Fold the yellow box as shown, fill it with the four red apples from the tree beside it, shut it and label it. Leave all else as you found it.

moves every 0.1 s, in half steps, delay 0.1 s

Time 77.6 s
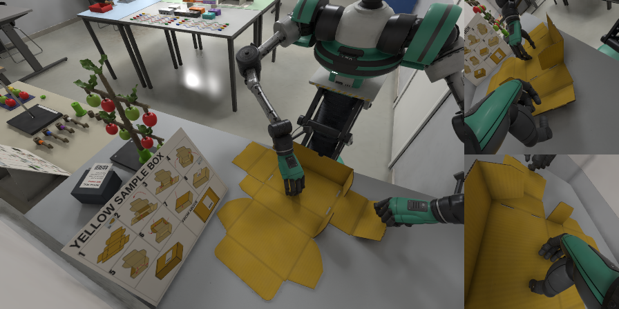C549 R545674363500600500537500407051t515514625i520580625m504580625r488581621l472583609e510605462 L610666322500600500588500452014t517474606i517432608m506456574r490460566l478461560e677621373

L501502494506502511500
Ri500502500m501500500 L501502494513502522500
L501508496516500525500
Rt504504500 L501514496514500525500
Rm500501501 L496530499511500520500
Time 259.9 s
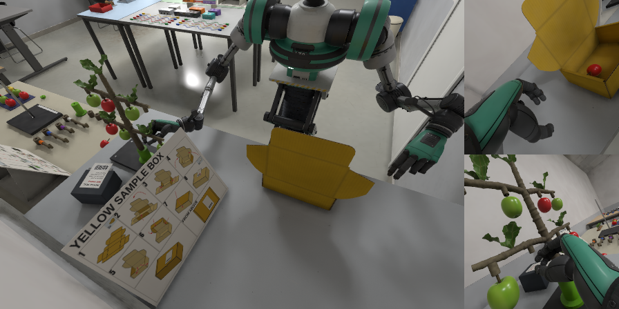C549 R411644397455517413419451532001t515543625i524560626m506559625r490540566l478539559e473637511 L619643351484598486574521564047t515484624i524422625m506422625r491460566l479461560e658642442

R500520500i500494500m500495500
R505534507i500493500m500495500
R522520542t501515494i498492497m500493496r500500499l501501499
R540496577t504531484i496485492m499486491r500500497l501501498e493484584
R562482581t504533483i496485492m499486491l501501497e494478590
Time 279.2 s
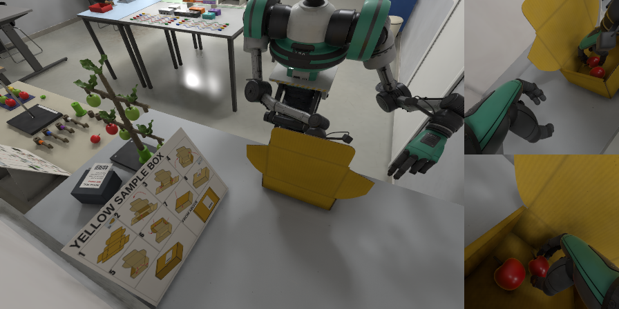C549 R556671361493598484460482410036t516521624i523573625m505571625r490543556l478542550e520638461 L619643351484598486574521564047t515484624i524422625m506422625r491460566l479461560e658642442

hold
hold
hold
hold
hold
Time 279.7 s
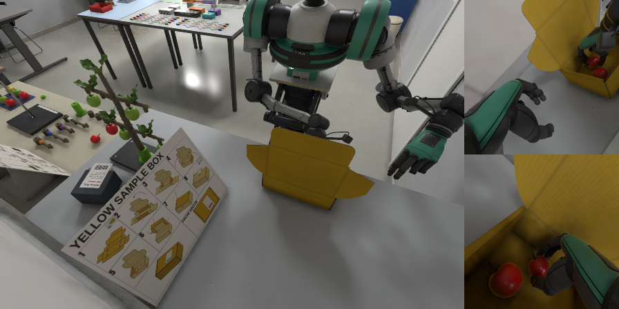C549 R556671361493598484460482410036t516521624i523573625m505571625r490543556l478542550e520638461 L619643351484598486574521564047t515484624i524422625m506422625r491460566l479461560e658642442

hold
hold
hold
hold
hold
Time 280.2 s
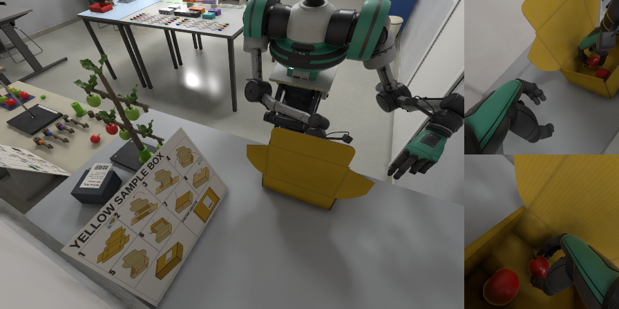C549 R556671361493598484460482410036t516521624i523573625m505571625r490543556l478542550e520638461 L619643351484598486574521564047t515484624i524422625m506422625r491460566l479461560e658642442

hold
hold
hold
hold
hold
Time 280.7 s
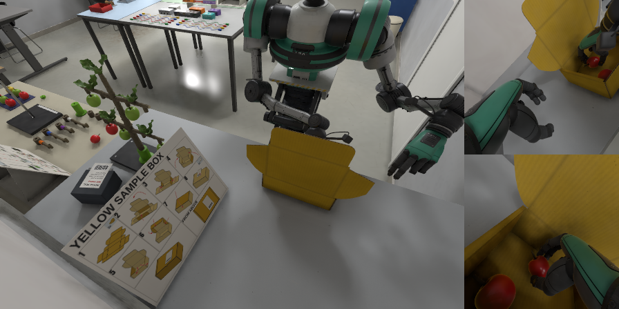C549 R556671361493598484460482410036t516521624i523573625m505571625r490543556l478542550e520638461 L619643351484598486574521564047t515484624i524422625m506422625r491460566l479461560e658642442

hold
hold
hold
hold
Rt503543482i498477493
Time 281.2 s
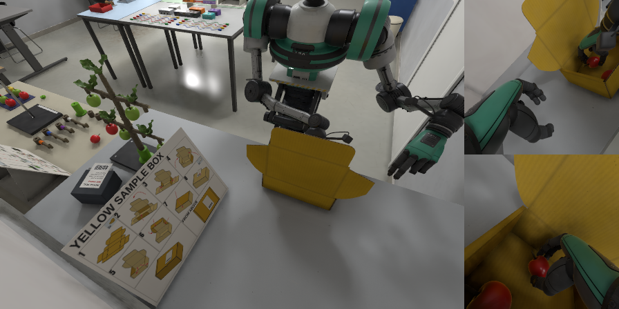C549 R556671361493598484460482410036t516521624i523573625m505571625r490543556l478542550e520638461 L619643351484598486574521564047t515484624i524422625m506422625r491460566l479461560e658642442

hold
hold
hold
hold
hold
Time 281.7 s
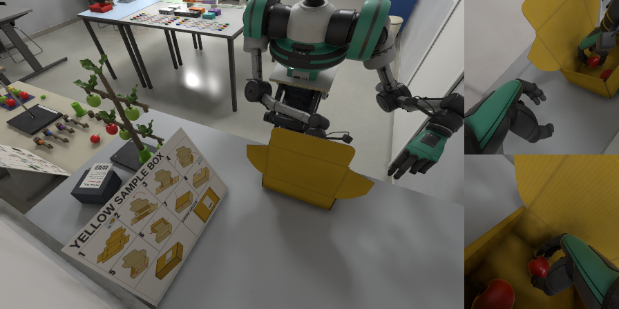C549 R556671361493598484460482410035t514521624i524573625m506571625r490543556l478542550e520638461 L619643351484598486574521564047t515484624i524422625m506422625r491460566l479461560e658642442

hold
Rt503539485i497480494m500481492
Rt501519495i499491498m500491497
Rt500499500i500501500m500500501
Rm500501500
Rt500499500i500502500m500501500
Rt500499500i500502500m500502500
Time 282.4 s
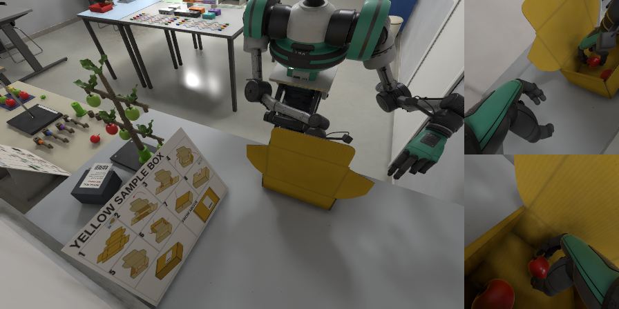C549 R556671361493598484460483410039t514519624i524574625m506573625r490543556l478542550e520638461 L619643351484598486574521564047t515484624i524422625m506422625r491460566l479461560e658642442

Rt500497500i500504500m500504500
Rt500490500i500509500m500510500r500498504l500498503
Rt501489500i499510500m500511500l501497504
Rt501493500i499506500m500507500r500498507l500498504
Rr500500504l501498504
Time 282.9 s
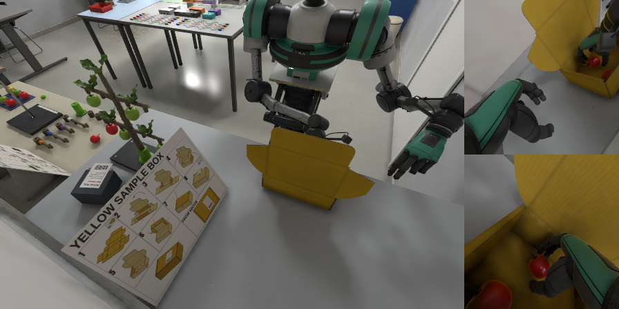C549 R556672361493598484460483410057t515511624i524583625m506582625r490542558l478540553e520638461 L619643351484598486574521564047t515484624i524422625m506422625r491460566l479461560e658642442

Rt500501500i500499500r500500502l501500505
R500498500r500500502l501500504
R498466502r500500502
R493422503e505494495
R487398516r500500502l500500501e505496497
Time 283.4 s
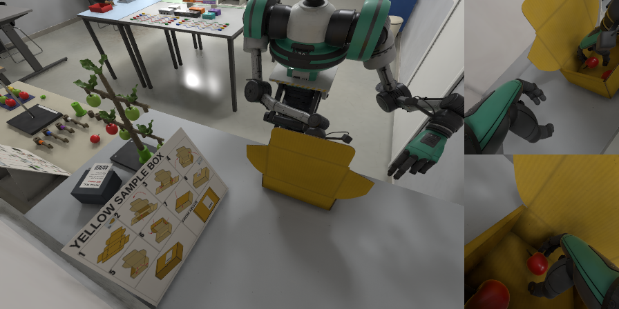C549 R556669361493598484460483410060t515509624i524584625m506584625r490541564l479539559e520638461 L619643351484598486574521564047t515484624i524422625m506422625r491460566l479461560e658642442

R483396532e498502502
R461420544494506501500r500499501e468510513
R435452554485514504500r500499501e433518528
R417476562481518503500e427528551
R411484565479518503500e437534567
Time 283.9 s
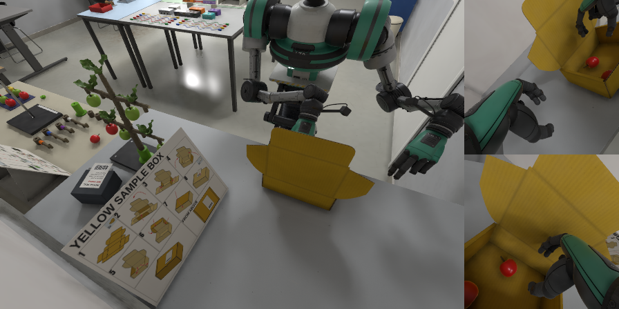C549 R547646370491597478457477413060t515509624i524584625m506585625r490540566l479539560e513640464 L620643351484598486574521564047t515484624i524422625m506422625r491460566l479461560e658642442

R409484564477520504500e440530573
R409486564475522504500e439522577
R409486562475520502500e458524588
R406488558478520500500e467522594
R399490547476518500500
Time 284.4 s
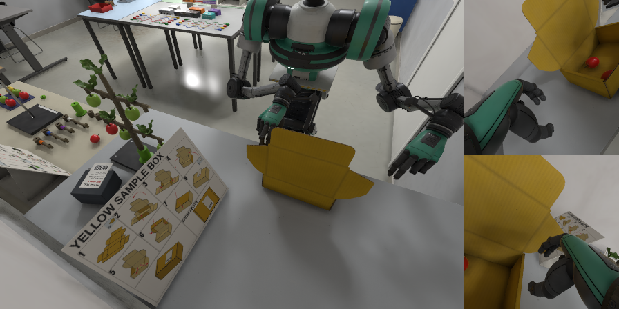C549 R523641387484590460443458429060t515509624i524584625m506585625r490540566l479539560e498647485 L619643351484598486574521564047t515484624i524422625m506422625r491460566l479461560e658642442

R395492536474516498500
R392492531474516496500
R392492529474516496500
R394492530474516496500
R394490530474516496500
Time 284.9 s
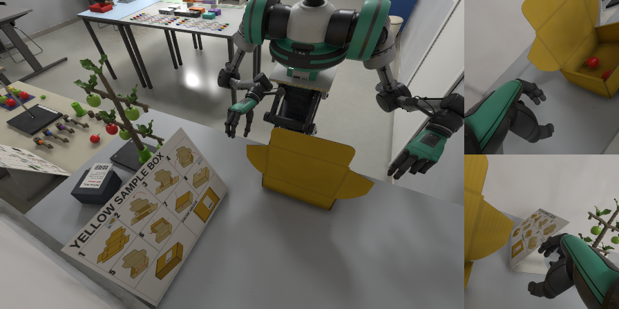C549 R492638397478578441432445452060t515509624i524584625m506585625r490540566l479539560e483645512 L619643351484598486574521564047t515484624i524422625m506422625r491460566l479461560e658642442

R394490530474516496500
R394490530472516496500
R395490536476514496500
R398490543480510497500
R404486554485506496500e478448573
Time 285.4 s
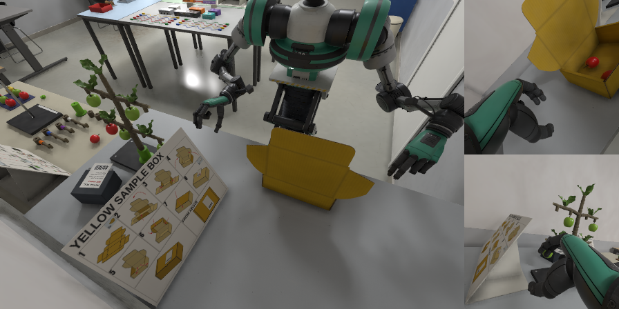C549 R466635405474565429425440473060t515509624i524584625m506585625r490540566l479539560e477637527 L619643351484598486574521564047t515484624i524422625m506422625r491460566l479461560e658642442

R409484564490504496500e473428581
R414482571494500499500
R416480570496498499500
R416480570496500497500e521452570
R416480572496500497500e541476563
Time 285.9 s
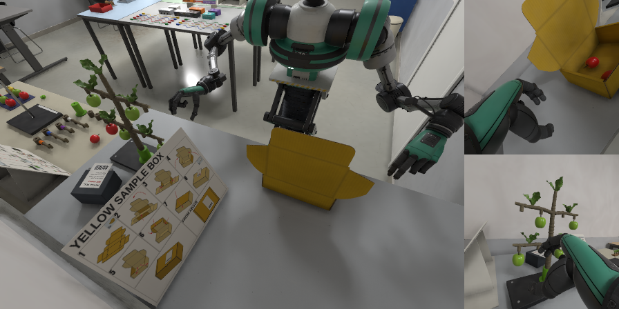C549 R442631421475559423423440479060t515509624i524584625m506585625r490540566l479539560e471618549 L619643351484598486574521564047t515484624i524422625m506422625r491460566l479461560e658642442

R425482579496500499500
R437482589498500500500
R448480599498498500500e557462562
R457480603e557450560
R463480604500498500500e559450552
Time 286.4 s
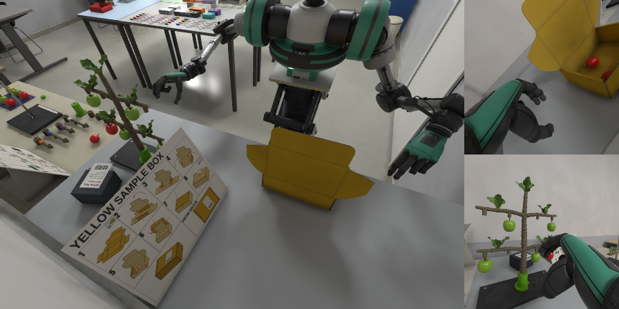C549 R423625446478557421422441479060t515509624i524584625m506585625r490540566l479539560e488607569 L619643351484598486574521564047t515484624i524422625m506422625r491460566l479461560e658642442

R466482602500498500500e560458544
R474488573500498500500e540472527
R489496531e517492509
Re502500500
R500500498
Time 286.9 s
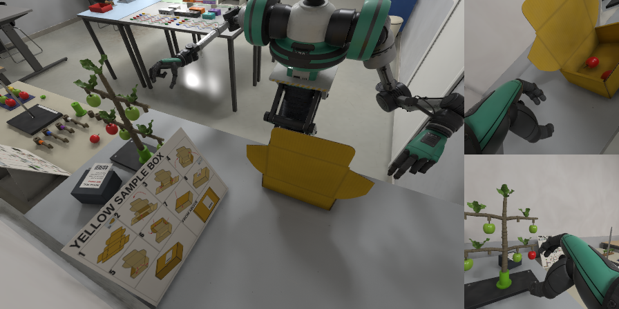C549 R418622464479558421422441478060t515509624i524584625m506585625r490540566l479539560e496600575 L619643351484598486574521564047t515484624i524422625m506422625r491460566l479461560e658642442

hold
hold
hold
hold
R503496496498498502500
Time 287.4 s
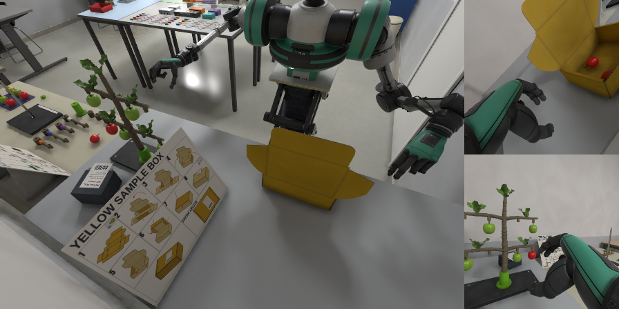C549 R418622464479557421422441478060t515509624i524584625m506585625r490540566l479539560e496600575 L619643351484598486574521564047t515484624i524422625m506422625r491460566l479461560e658642442

R509488491497492504500
R519480485497484504500
R529474480497478506500
R538472478499472508500e504512499
R546476477503466507500e503516496
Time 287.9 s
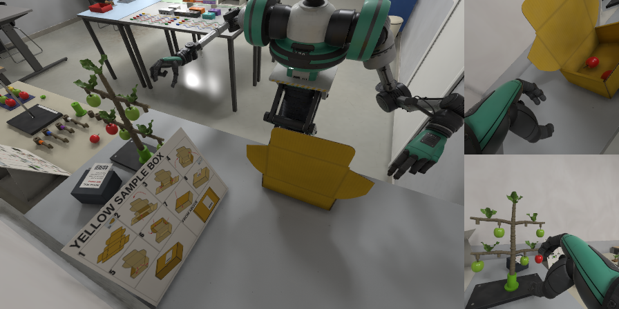C549 R422618461485555418427438471060t515509624i524584625m506585625r490540566l479539560e496601575 L619643351484598486574521564047t515484624i524422625m506422625r491460566l479461560e658642442

R551486482510464504500e503520494
R552498492516464501500e505526493
R546516503527468498500e505526493
R536530518539476496500e503522492
R521542534548486491500e504528490
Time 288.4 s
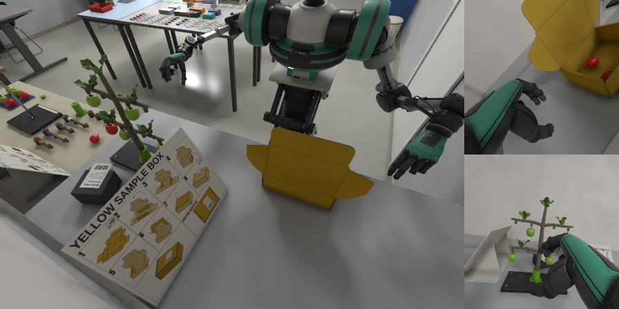C549 R436617458509565425442442443060t515509624i524584625m506585625r490540566l479539560e498607573 L619643351484598486574521564047t515484624i524422625m506422625r491460566l479461560e658642442

R502550551554500488500e502530488
R481552568559516487500e502526490
R466548584558530489500e500522488
R457538594556544489500e500520490
R453526602552554490500e498522488
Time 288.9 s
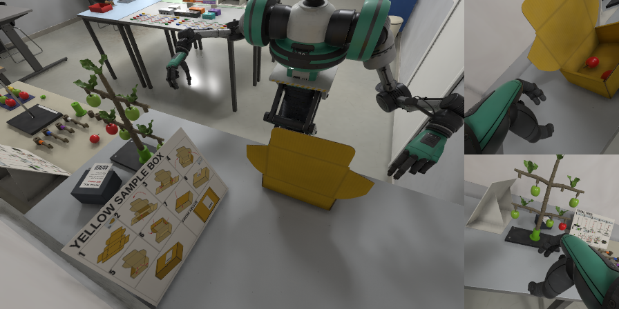C549 R435631475515592463434482428060t515509624i524584625m506585625r490540566l479539560e499614570 L619643351484598486574521564047t515484624i524422625m506422625r491460566l479461560e658642442

R453514606546560493500e498520488
R459504603537564496500e500516490
R468496596531562499500e499512492
R477492583524556500500e497512491
R483490568518548501500e497510493
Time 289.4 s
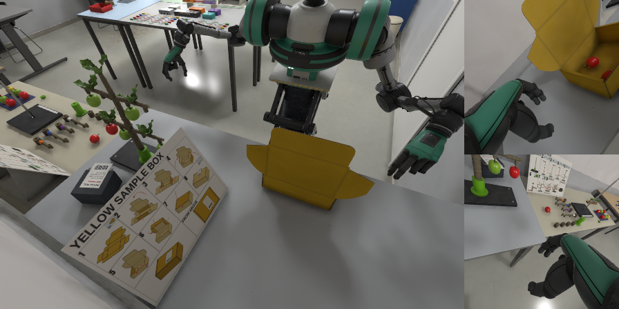C549 R424635503510599492404508473060t515509624i524584625m506585625r490540566l479539560e499619568 L619643351484598486574521564047t515484624i524422625m506422625r491460566l479461560e658642442

R490490551514536502500e497506495
R495494534510524502500e498502498
R498496514e498500500
hold
R500500500
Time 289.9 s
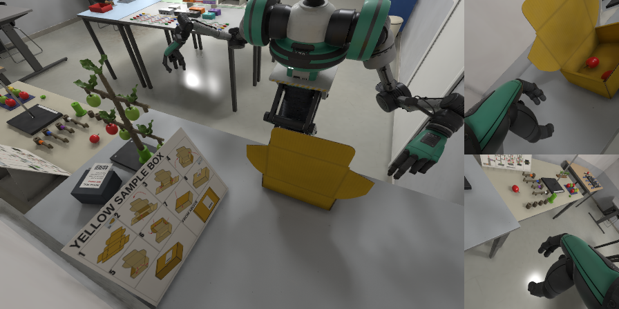C549 R421633516508600499400508503060t515509624i524584625m506585625r490540566l479539560e499621566 L619643351484598486574521564047t515484624i524422625m506422625r491460566l479461560e658642442

R500498500500500500500
hold
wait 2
R482500473487500506500t500499500i500501500m501501500
R464502448471498514500
R457504438467498517500
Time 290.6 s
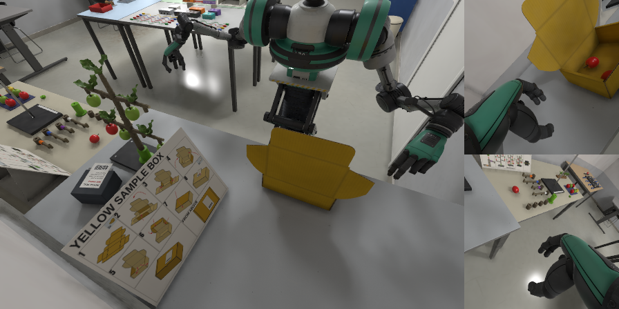C549 R419633512505600493400506503060t515509624i524584625m506585625r490540566l479539560e498624564 L619643351484598486574521564047t515484624i524422625m506422625r491460566l479461560e658642442

R457504438467500519500t500499500i500501500
R457504438465500519500
R459504439465498519500e502530472
R459504437465498519500e502528472
R457504437465500519500
